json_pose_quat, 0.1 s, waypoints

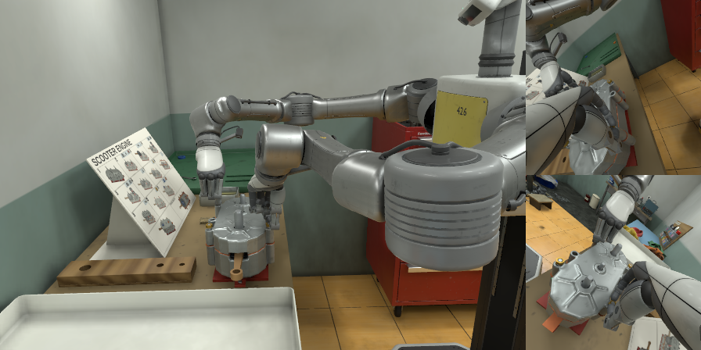R 683 -72 894, 0 -2 -100, -10 100 -2, 0, tips 18 39 122, 19 62 123, 7 47 74, -11 43 66. L 548 73 892, 1 1 -100, -30 95 1, 0, tips 18 -40 121, 19 -61 123, 7 -47 75, -11 -44 67. Base. Camera 546 822 1243, 2 -96 -30, -100 -1 -4
{"right": {"position": [0.683, -0.072, 0.894], "rotation": [0.002, 0.049, -0.999, 0.009], "gripper": 0.000, "thumb": [0.018, 0.039, 0.122], "index": [0.019, 0.062, 0.123], "middle": [0.007, 0.047, 0.074], "ring": [-0.011, 0.043, 0.066]}, "left": {"position": [0.548, 0.073, 0.892], "rotation": [0.005, -0.152, 0.988, 0.006], "gripper": 0.000, "thumb": [0.018, -0.040, 0.121], "index": [0.019, -0.061, 0.123], "middle": [0.007, -0.047, 0.075], "ring": [-0.011, -0.044, 0.067]}, "base": [0.000, 0.000, 0.000]}

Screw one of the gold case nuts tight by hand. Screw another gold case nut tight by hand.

{"right": {"position": [0.682, -0.071, 0.893], "rotation": [0.000, -0.275, -0.961, 0.003], "thumb": [0.019, 0.047, 0.119], "index": [0.020, 0.054, 0.119], "middle": [0.007, 0.047, 0.071], "ring": [-0.011, 0.045, 0.062]}, "left": {"position": [0.550, 0.073, 0.893], "rotation": [0.002, 0.175, 0.985, 0.002], "thumb": [0.018, -0.047, 0.119], "index": [0.020, -0.054, 0.120], "middle": [0.007, -0.047, 0.071], "ring": [-0.011, -0.045, 0.063]}}
